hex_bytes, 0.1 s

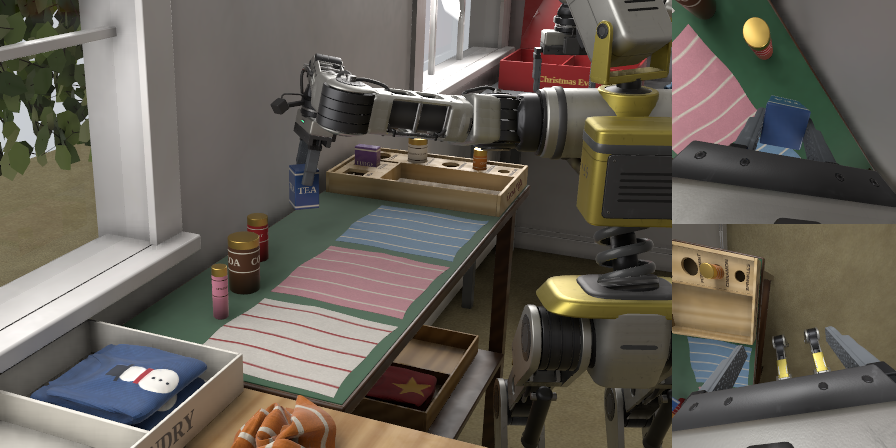R 504 407 2014, 0 100 0, 100 0 -2, 110. L -59 536 1759, -20 98 -6, -29 0 96, 50. Base. Camera 678, 0 34 94, 100 -1 0

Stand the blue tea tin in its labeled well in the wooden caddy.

8008008008008008000007718F97D57E57FE881984800800800
